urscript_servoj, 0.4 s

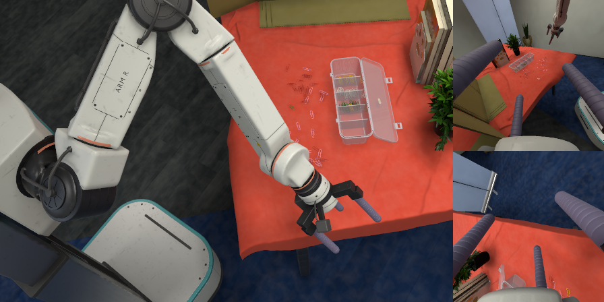R joints 124 -3 -45 126 -20 14 -96, 388 -640 119, 7 -62 -78, -100 -2 -7, 116. L joints 123 37 30 82 61 -83 86, 664 103 351, -7 -99 -15, -100 6 1, 116. Torso joints 717. Camera 54 -769 1117, 29 42 -86, 60 -78 -18
servoj([2.1637, -0.0583, -0.7806, 2.1981, -0.3506, 0.2400, -1.6788]) # right
rq_move(0) # right
servoj([2.1427, 0.6381, 0.5314, 1.4367, 1.0656, -1.4491, 1.4939]) # left
rq_move(0) # left
set_torso([0.717])

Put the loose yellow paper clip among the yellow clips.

servoj([2.3191, -0.0004, -0.6363, 2.1633, -0.2967, -0.0417, -1.6441]) # right
servoj([2.1437, 0.6383, 0.5312, 1.4370, 1.0654, -1.4488, 1.4944]) # left
